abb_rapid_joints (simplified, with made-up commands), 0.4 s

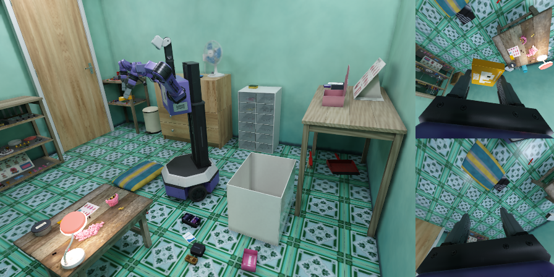R joints 151 86 59 111 -31 -133 75, 426 -420 569, 20 0 -98, 0 100 0, 67. L joints 153 46 69 129 -45 -94 106, 411 119 609, 54 0 -84, 0 100 0, 57. Torso joints 534. Base. Camera 385 1826 950, -28 -87 -40, -94 33 -7
T_ROB_R: MoveAbsJ [151.0,86.0,58.7,111.4,-31.2,-133.4,75.1], v10, fine, tool0;
T_ROB_R: g_MoveTo 67.0;
T_ROB_L: MoveAbsJ [153.0,45.6,68.6,128.8,-45.1,-93.6,105.5], v10, fine, tool0;
T_ROB_L: g_MoveTo 56.8;
Set_torso [533.9];
Set_base [0.0,0.0,0.0];

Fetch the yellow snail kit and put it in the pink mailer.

T_ROB_R: MoveAbsJ [151.0,85.9,58.7,111.4,-31.2,-133.3,75.0], v200, fine, tool0;
T_ROB_L: MoveAbsJ [153.1,45.7,68.6,128.8,-45.0,-93.7,105.5], v400, fine, tool0;
T_ROB_L: g_MoveTo 54.9;
Set_base [-99.0,-7.3,8.6];
